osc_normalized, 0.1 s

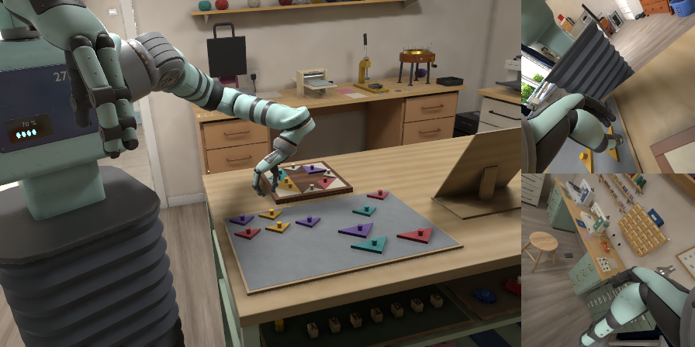R 503 -44 443, 0 0 -100, 100 0 0, 81, tips 13 -10 103, 18 89 104, 3 90 105. L 80 471 66, 0 1 -100, 21 98 1, 21, tips 13 -22 105, 20 -56 105, 6 -56 105. Base. Camera 829 -135 522, -73 57 -39, 64 77 -6

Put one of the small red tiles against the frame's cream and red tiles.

[0.000, 0.000, 0.000, 0.000, 0.000, 0.000, -1.00, 0.000, 0.000, 0.000, 0.000, 0.000, 0.000, 0.000, 0.000, 0.000, 0.068, -0.123, -0.002, -0.001, 0.004, -0.199, 0.48, 0.000, 0.000, 0.000, 0.000, 0.000, 0.000, 0.000, 0.000, 0.000, 0.000, 0.000, 0.000]
